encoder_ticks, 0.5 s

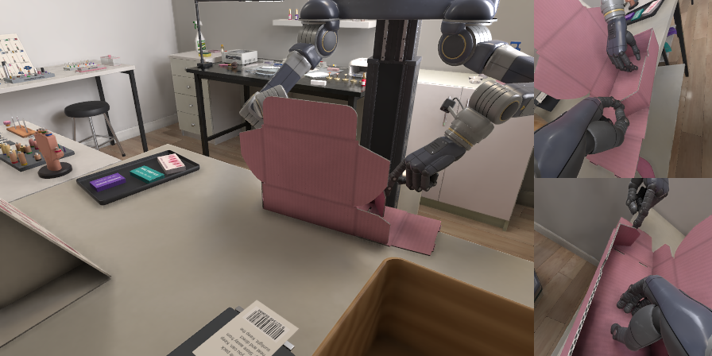R joints 25 52 -57 78 64 -84 -38, 512 -62 800, -6 -12 -99, 26 96 -13, 25, tips 15 27 124, 21 67 126, 4 67 126, -13 68 122, -27 69 109. L joints 64 71 -88 99 88 -62 -23, 469 184 840, -5 -3 -100, -58 81 0, 0, tips 33 -78 94, 29 -108 122, 5 -40 64, -10 -38 59, -22 -37 54. Torso joints 491. Base. Camera 1248 236 1242, -78 -43 -45, -47 88 -2
2330,2643,1396,2932,2774,1089,1619,25,15,27,124,21,67,126,4,67,126,-13,68,122,-27,69,109,2776,2856,1050,3176,3050,1348,1789,0,33,-78,94,29,-108,122,5,-40,64,-10,-38,59,-22,-37,54,491,0,0,2048

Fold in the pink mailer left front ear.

2328,2640,1390,2924,2768,1091,1618,33,15,27,124,21,77,127,4,73,127,-13,68,122,-27,69,109,2700,2861,1024,3265,2943,1383,1981,0,33,-78,95,28,-111,121,5,-39,64,-10,-38,59,-22,-37,54,491,0,0,2048
